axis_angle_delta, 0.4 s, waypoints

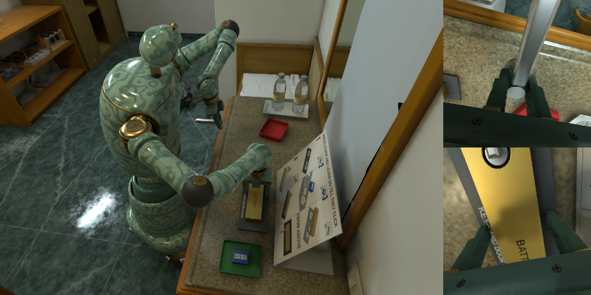R 523 -224 33, 0 -1 -100, 100 -6 0, 76. L 347 85 127, 23 -2 -97, 6 100 0, 22. Base. Camera 484 -907 930, -10 72 -69, 99 10 -3

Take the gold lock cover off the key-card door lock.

right position: 0.0 -0.1 0.0; gripper: 4.8
left position: 0.0 0.0 0.0; rotation: -0.08 1.00 -0.01 0.1; gripper: 0.0
base: 0.0 0.0 0.0
